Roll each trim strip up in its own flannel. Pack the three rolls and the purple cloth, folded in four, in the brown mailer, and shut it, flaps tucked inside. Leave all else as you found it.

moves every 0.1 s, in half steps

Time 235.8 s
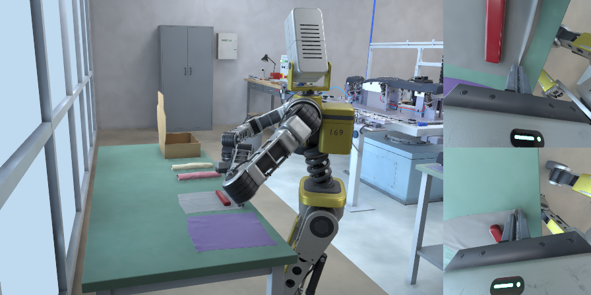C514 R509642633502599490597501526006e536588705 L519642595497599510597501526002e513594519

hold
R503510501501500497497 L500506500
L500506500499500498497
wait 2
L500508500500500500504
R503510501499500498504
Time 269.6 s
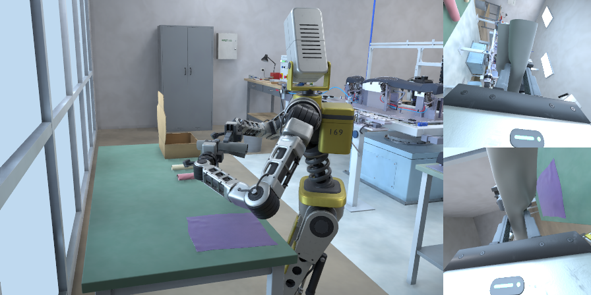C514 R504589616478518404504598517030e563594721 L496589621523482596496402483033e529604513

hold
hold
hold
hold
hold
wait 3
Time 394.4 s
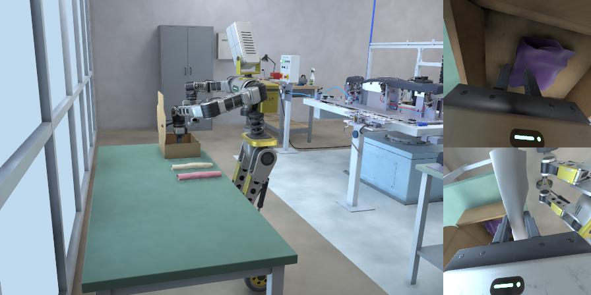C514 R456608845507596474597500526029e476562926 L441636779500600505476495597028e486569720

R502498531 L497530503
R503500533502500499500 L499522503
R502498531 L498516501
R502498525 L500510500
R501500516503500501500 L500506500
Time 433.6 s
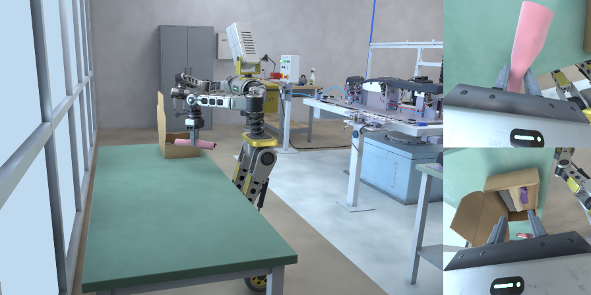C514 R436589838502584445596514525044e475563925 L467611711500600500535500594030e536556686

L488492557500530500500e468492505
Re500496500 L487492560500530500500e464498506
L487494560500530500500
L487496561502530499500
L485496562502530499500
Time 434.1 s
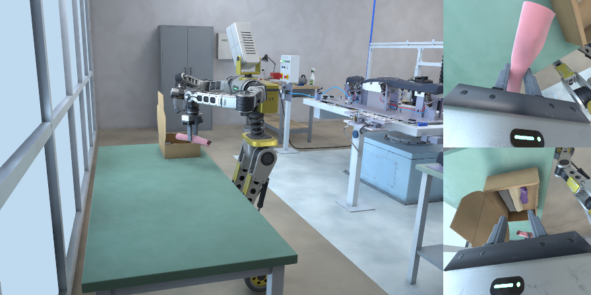C514 R436589838502584445596514525044e475562925 L464609727501600500560499580030e526556689

L486494564500530500500
L486494564501530502500
L485496567501530502500
L485498567500530500500
L484498569500530500500
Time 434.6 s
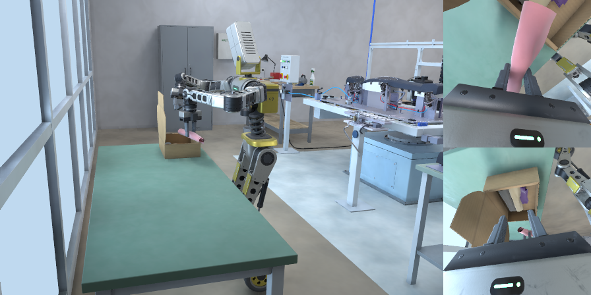C514 R436589838502584446596514525044e475562925 L460608745500600500580500560030e512557694

L484498569500530500500e444496534
L482498572500528500500
L481498574502526499500
L480502583503522501500
L479508592501516502500
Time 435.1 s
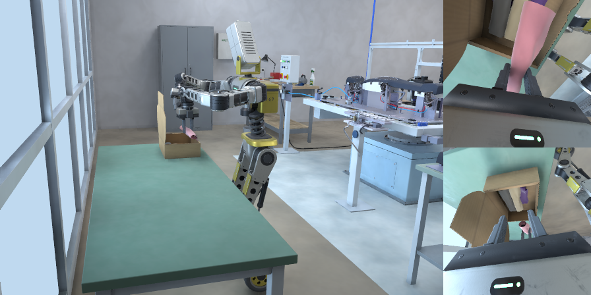C514 R436589838502584446596514525044e475562925 L454608766500600500592500539030e497558705

L477514599500514500500
L476518601500514500500
L477522593501512502500e449508574
L480524579501512502500e461508566
L485528556502510499500e475510549
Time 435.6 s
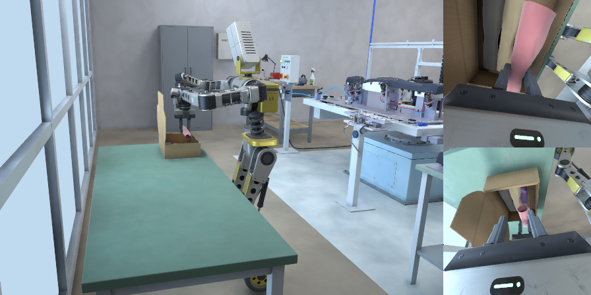C514 R436589838502584445596514525044e475562925 L448614790501600500596500528029e482560725

L491534537502506499500
L493540523
L495546516
L497544510
L499534504
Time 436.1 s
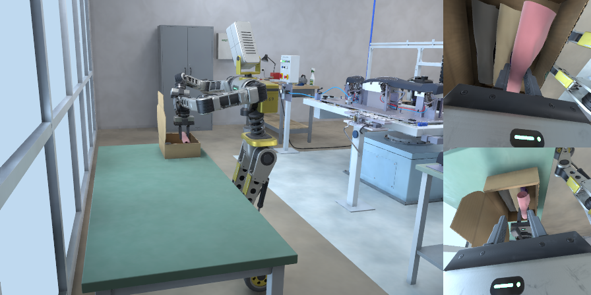C514 R436589838502584445596514525044e475562925 L447625795501600500596499526029e480566731

L501518502
hold
hold
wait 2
L500510500498502501500
L500520500
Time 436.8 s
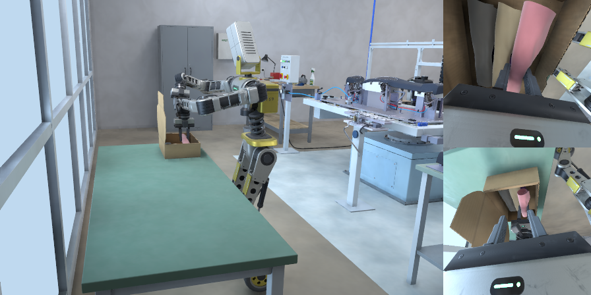C514 R436589838502584445596514525044e475562925 L447628796500600500597500525029e480567732

L500530500
L500536500
L503536501
L503530501
L505524502
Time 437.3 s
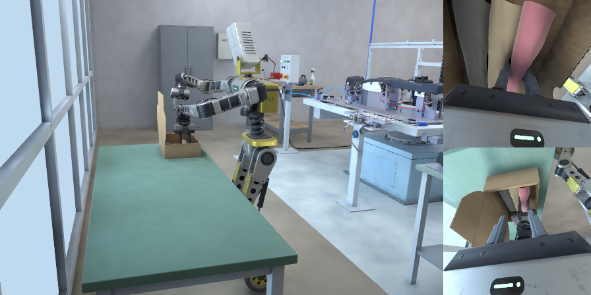C514 R436589838502584445596514525044e475562925 L447637796500600500597500525029e480572733

L505522502
L504516501
L504510501
hold
hold
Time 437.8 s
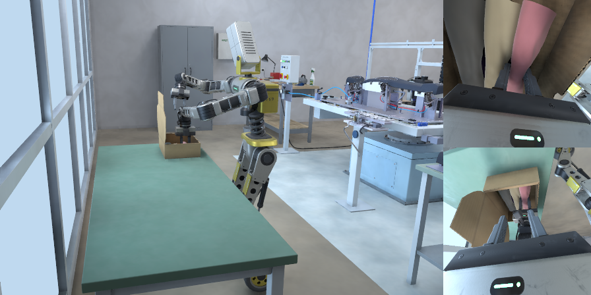C514 R436589838502584445596514525044e475562925 L449640796500600500597500525030e481574733

hold
hold
L500502500500500500515
L500502500500500500513
hold
hold
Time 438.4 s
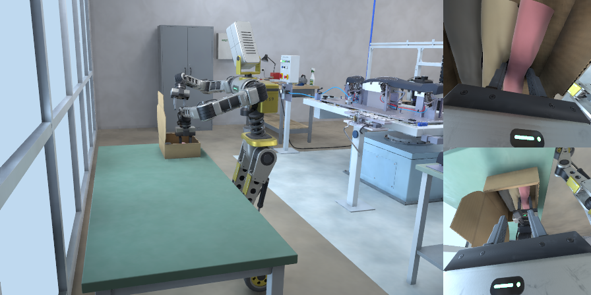C514 R436589838502584445596514525044e475562925 L449640796500600500597500525043e481574733

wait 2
L500492500
L500482500
L500470500
L499458498501500502500
L499448498e496468489
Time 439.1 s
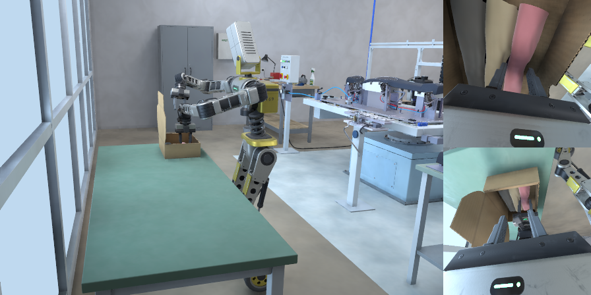C514 R436589838502584445596514525044e475562925 L449634796500600500597500525043e481571732

L501440496503500501500
L502428482506500500500
L504418469509500501500
L505420458510500503500
L506428456512500504500
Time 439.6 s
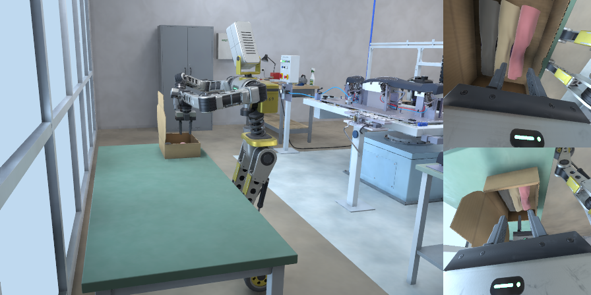C514 R436589838502584445596514525044e475562925 L449614790497600506597501525043e483562722

L505436452515500506500
L501440449515500507500
L502442444516502509500
L503444440516502509500
L501448434518500509500e561484443
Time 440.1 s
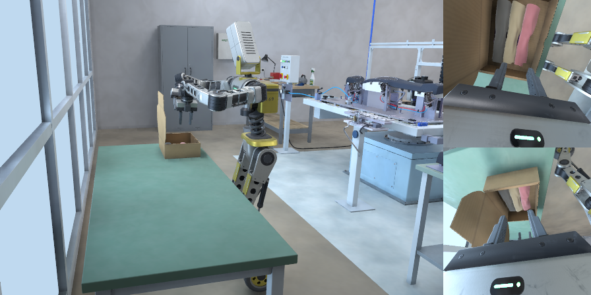C514 R436589838502584445596514525044e475562925 L450597775490597520597505525043e496557706

L499450430518500509500
L499454424516502509500
L502460419515502507500
L500464415517500507500
L500468413518500509500
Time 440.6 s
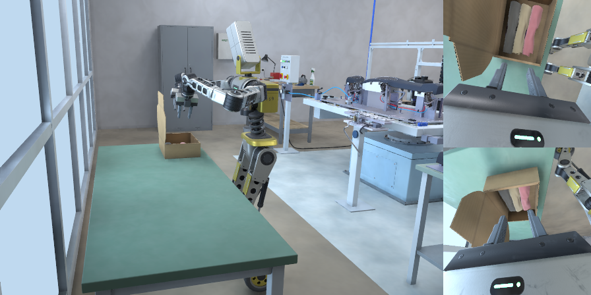C514 R436589838502584445596514525044e475562925 L450585754482592536596509526043e515556693

L500476426513500508500
L500484445508500506500
L500494470
hold
L500500500500500500500
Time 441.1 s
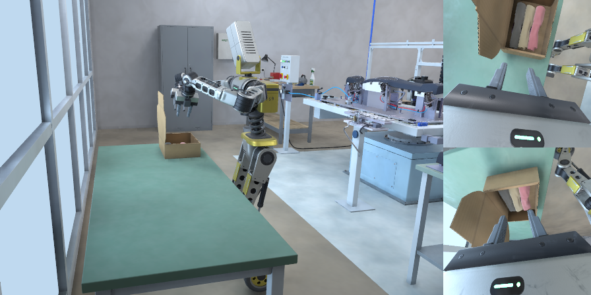C514 R436589838502584445596514525044e475562925 L450581742478588543596511526043e524556689

hold
R498498501 L498500501
R492488501504500499500 L492496503499500498500
R483476500505500496500 L487490506500500494500
R470466500509500495500 L478484510499500492500
R460460499511500494500 L472480512499500490500
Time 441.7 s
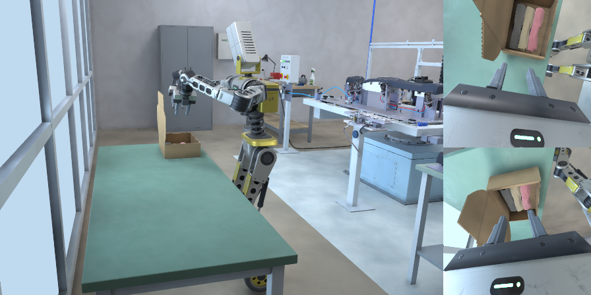C514 R433584838504586449596511526044e471561921 L448579743482589542596508526043e519555691

R454460497512500492500 L469482509499500490500
R454468497512500492500 L468486507499500490500
R454476495513500494500 L467492503497500492500
R453484493511500494500 L467496503498500494500e464488519
R452492489507502496500 L464500500e470490517
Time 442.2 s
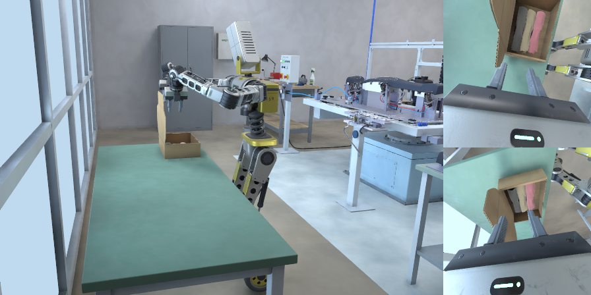C514 R420576837511590458596501527044e460556908 L439576745489590541597500526043e507552697

R449500486 L463502498e472494518
R446502485 L463504498
R446504485501500502500 L463506496
R455508486 L469506496
R466506488 L477504495
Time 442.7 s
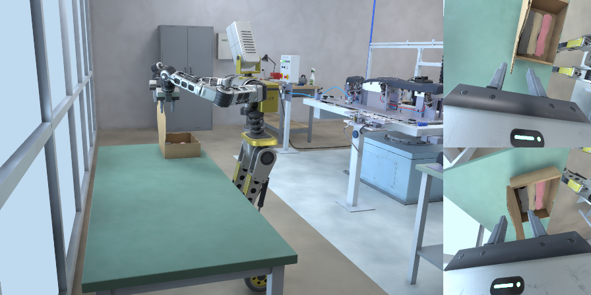C514 R407577833511591460596499526044e454553896 L429577744490590541597500526043e500552702

R483502493 L489502498
hold
L500500500
hold
R500502500500500500493e497506497 L500502500500500500493e496510501
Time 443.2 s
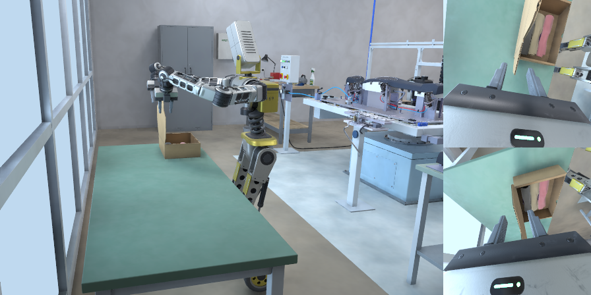C514 R404577832511591460597500526044e453553894 L428577744489591541597500526043e499552703

R499508498e499512496 L499508503e496514501
R502516493500500500493 L496514508500500500493e497510503
R502524489 L496524512e500506500
R504534486500500500496e500510500 L496534514e498514501
R503536484e499518496 L496536514
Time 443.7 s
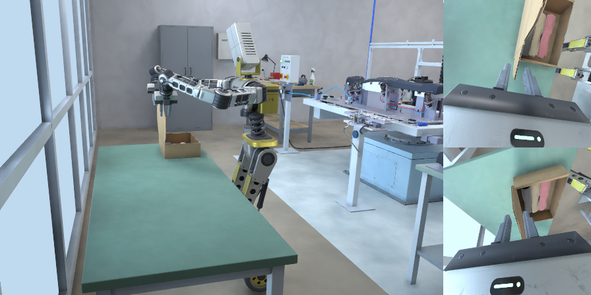C514 R405583830511591460597500526026e453556894 L427583746489591541597500526028e499555703

R503536484e502520499 L497536516
R504530486 L496530512
R501520491 L496520508500500500497
R501510496 L499510504
L501504502
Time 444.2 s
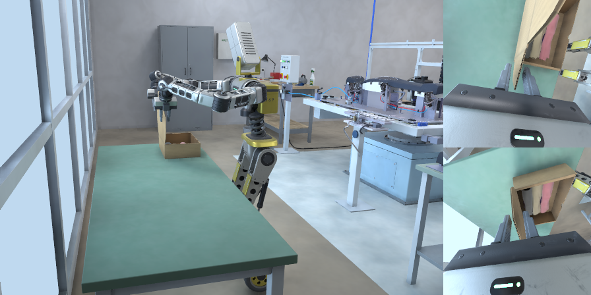C514 R405589827511591460597500526026e453560893 L426589749489591541597500526025e498558704

R500500500
L500500500
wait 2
R500500500500500500493 L500500500500500500493
hold
R500500500500500500493
L500500500500500500493
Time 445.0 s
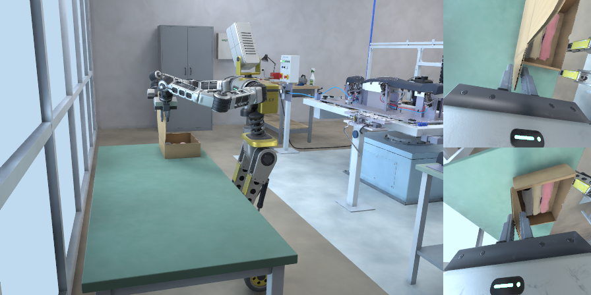C514 R405589827511591460597500526013e453560893 L426589749489591541597500526018e498558704

R500500500500500500495
L500500500500500500496
R500500500500500500497
L500500500500500500497
hold
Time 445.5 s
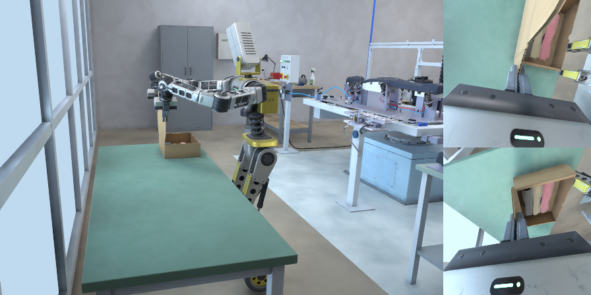C514 R405589827511591460597500526003e453560893 L426589749489591541597500526003e498558704

hold
hold
R500500500500500500504
L500500500500500500504
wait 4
R502498499499506498500 L503500501500494500500
R506498500499514498500 L505500502500486500500
R508498499498522501500 L508498504500478500500
R511498501498526501500 L508498506499474498500
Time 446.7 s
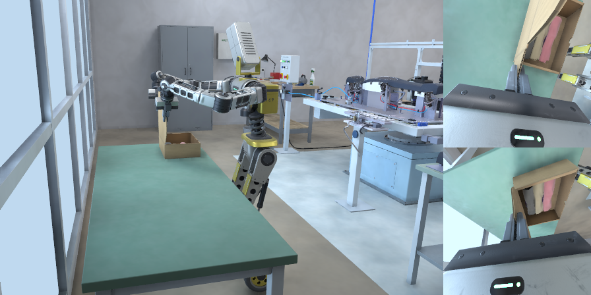C514 R406589827507591459599500517003e454560896 L427589749485591540594500535003e500558702

R512498498499528498500 L508500506499472498500
R512498498499530498500 L508500506499470498500
R511500496498530501500 L509500508500470500500
R509498497498530501500 L509500508500470500500
R509498497497530499500 L510500509499470498500
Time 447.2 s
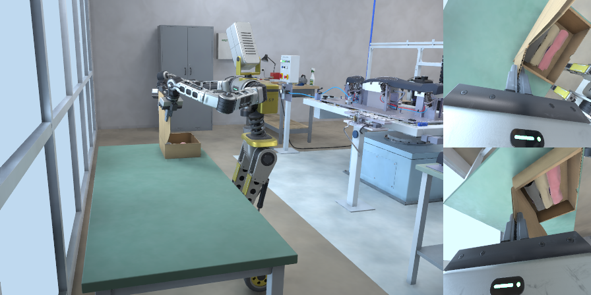C514 R409589827495591458599500490003e457561902 L430589750475591534581500559003e505559699

R509500497499530498500 L507500508499470498500
R511500494500530500500 L508500510500470500500e505492496
R511498494498530501500 L506500511500470500500e505492496
R511498494498530501500 L506498511500470500500e503490497
R510500492500530500500 L506500511499470498500
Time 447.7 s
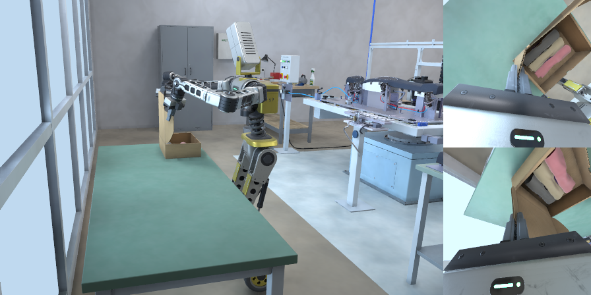C514 R412589827484590461593500462003e459561906 L431589752466591526561500579003e507557697

R510498492500530500500 L506500511499470498500
R510498492500530500500 L504498511500472500500
R508498493500528500500 L505500513500472500500
R508500491500528500500 L503500514500472500500
R508500491500530500500 L503500514500472500500
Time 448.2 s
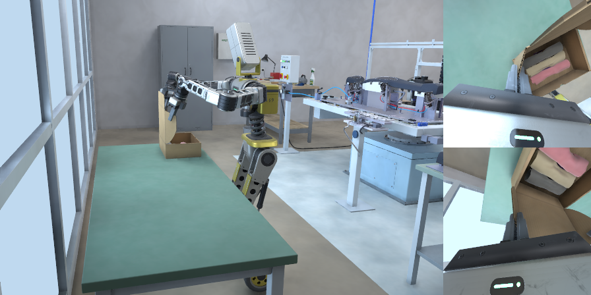C514 R414589826474591467578500438003e458561906 L433589754461591516537500593003e506556698

R509498489500528500500 L503498514500472500500
R509498489500528500500 L503498514500470500500
R509498489500528500500 L501500515500472500500
R509500489500528500500 L501500515500472500500
R506498487498528501500 L501500515500472500500
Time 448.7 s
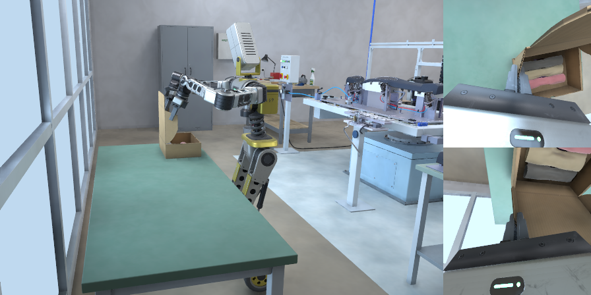C514 R416589824465591476558500418003e457560903 L433589757458591504509500600003e502555701

R506498487498528501500 L501498515502472499500
R506498487500528500500 L499498515502472499500
R506498485500528500500 L499500515500472500500
R504500486500526500500 L497500516500472500500
R504498486498526501500 L497500516500474500500
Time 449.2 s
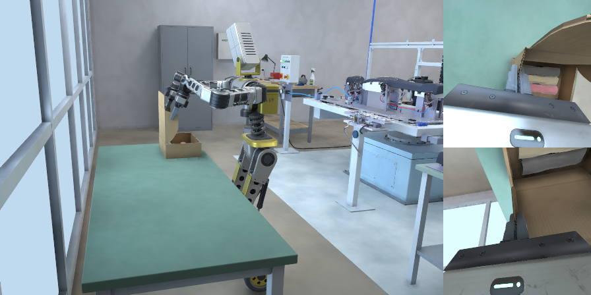C514 R417589821460591486533500406003e454560897 L433589759459591492481500598003e496555705

R504498486498526501500 L497498516500474500500
R504498486500522500500 L496498514502480499500
R504498488500514500500 L498500511502486499500
R503498490498506501500
L498498507500500500500
